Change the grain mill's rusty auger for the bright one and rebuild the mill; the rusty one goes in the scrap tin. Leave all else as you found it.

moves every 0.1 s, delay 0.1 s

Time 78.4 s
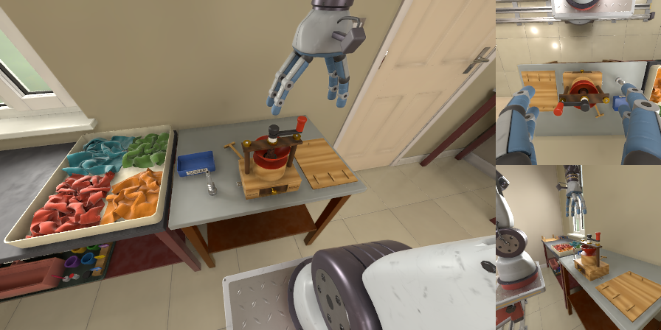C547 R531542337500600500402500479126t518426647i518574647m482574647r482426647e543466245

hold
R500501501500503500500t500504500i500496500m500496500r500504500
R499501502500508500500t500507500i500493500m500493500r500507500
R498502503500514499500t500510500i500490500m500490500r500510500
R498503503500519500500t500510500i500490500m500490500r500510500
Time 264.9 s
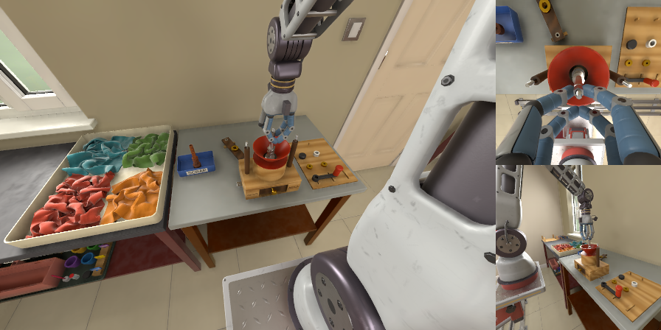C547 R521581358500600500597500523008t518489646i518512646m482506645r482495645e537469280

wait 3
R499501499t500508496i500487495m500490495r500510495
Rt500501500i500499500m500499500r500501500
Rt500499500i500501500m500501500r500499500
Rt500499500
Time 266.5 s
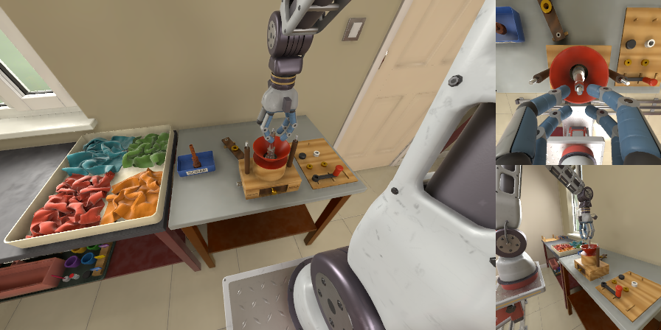C547 R521578357500600500597500524024t518481647i518520647m482518647r482482647e537468278

R500486500
R500492500
hold
R500499501
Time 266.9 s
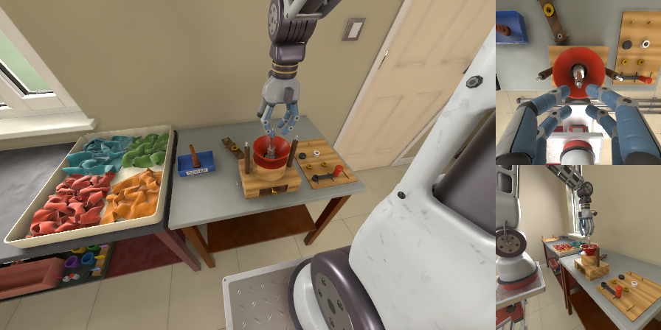C547 R521573357500600500597500524022t518481647i518519647m482519647r482481647e538468275

hold
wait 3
R500496500t501497500i500503500m500504500r500496500
R499493501500499500500t501493500i500507500m500507500r500493500
R497490504500498500500t500490500i500510500m500510500r500490500
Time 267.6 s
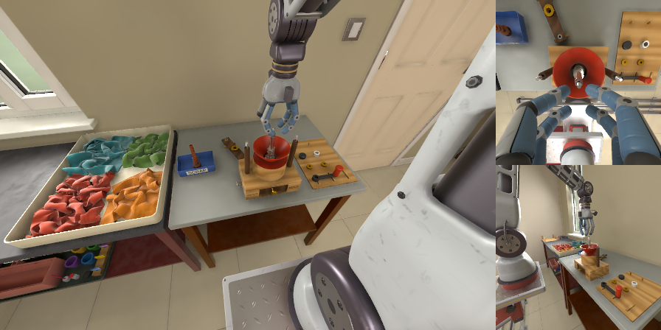C547 R521572358500600500597500524025t518479647i518520647m482520647r482480647e538468275

R493490508500496500500t500489500i500511500m500511500r500489500
R489497515500495500500t500489500i500512500m500512500r500488500
R484506520500495500500t500490500i500511500m500512500r500489500
R480518526500494500500r500492500
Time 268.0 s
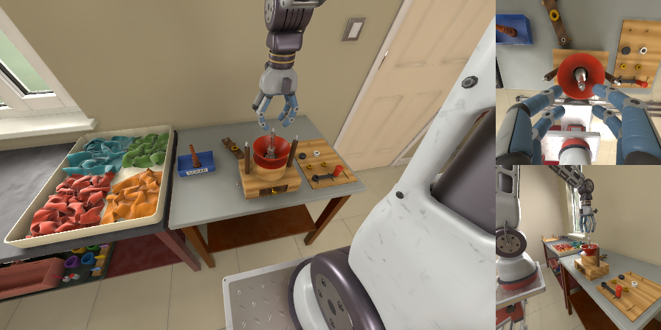C547 R518569361500600500596500529048t519467647i518531647m482531647r482469647e537468277

R478526528500494500500
R478534530500494500500
R477536530501494500500i500501500
R477539530501495501500
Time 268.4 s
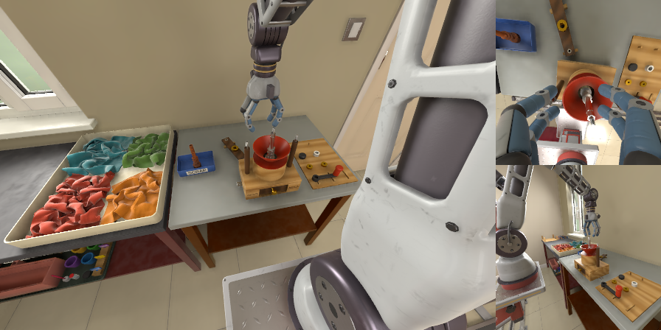C547 R510579372500600499593500536062t518461647i518539647m482539647r482461647e532473292

R478540529500495501500
R478540528500495500500
R478540528501495500500
R479540527501495500500
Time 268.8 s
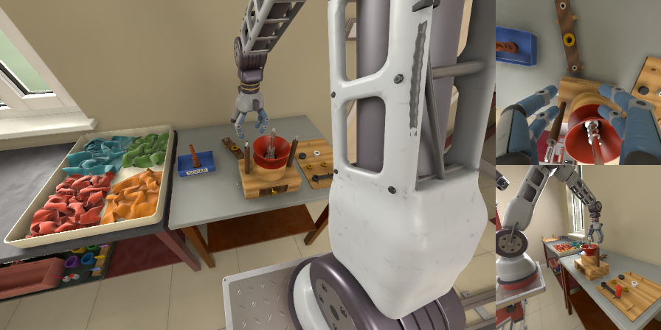C547 R499597386500600499590500544062t518461647i518539647m482539647r482461647e522485314

R479541527500495501500
R479541527500496501500
R480541527501496500500
R482538523501496500500
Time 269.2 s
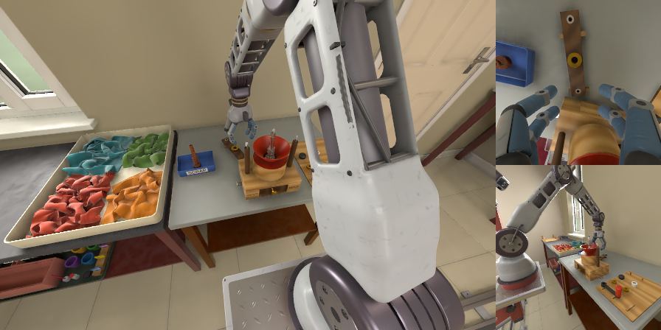C547 R490614398500600499587500550062t518461647i518539647m482539647r482461647e515499328

R484534519501496500500
R489526514501497501500
R493519509500498501500
R497510505500499500500
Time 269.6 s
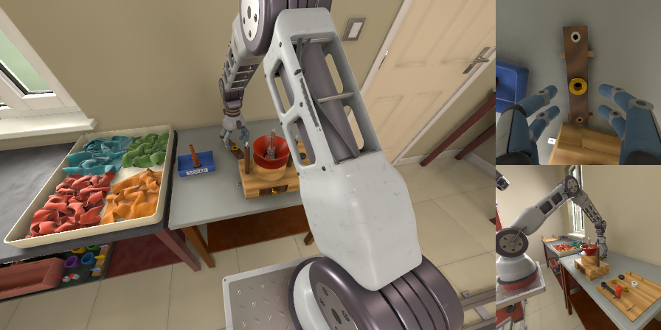C547 R484627405500600500584500554062t518461647i518539647m482539647r482461647e511509336

R498506503
hold
hold
hold
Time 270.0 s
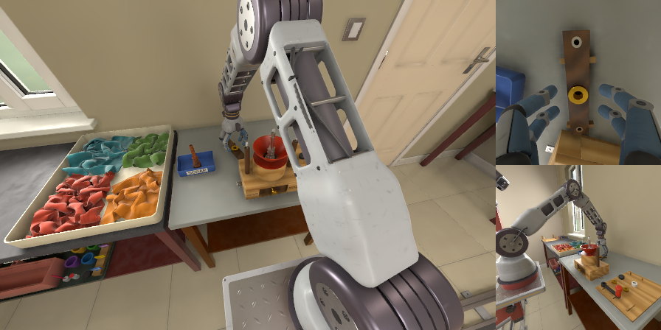C547 R484630407500600500584500555062t518461647i518539647m482539647r482461647e511510337

hold
hold
R500504500t500504500i500496500m500496500r500504500
R500508499500499500500t500505500i500495500m500495500r500505500
R500515499t500505500i500495500m500495500r500505500
